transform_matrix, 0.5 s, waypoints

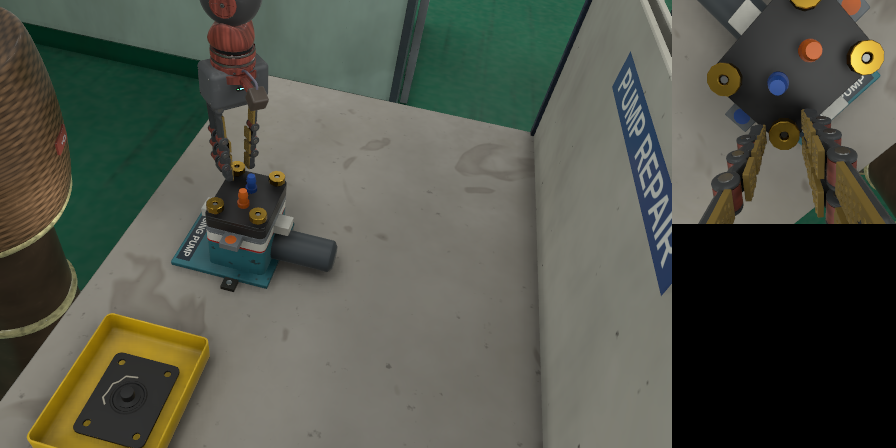R 513 -129 154, 0 0 -100, -90 -44 0, 32. Camera 525 -852 737, 16 69 -71, 99 -13 10
matrix: 0.435 -0.900 -0.002 0.513 -0.900 -0.435 -0.002 -0.129 0.001 0.003 -1.000 0.154; gripper: 0.032

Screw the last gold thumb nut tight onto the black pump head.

matrix: 0.878 -0.479 -0.006 0.513 -0.479 -0.878 0.005 -0.128 -0.007 -0.001 -1.000 0.153; gripper: 0.019
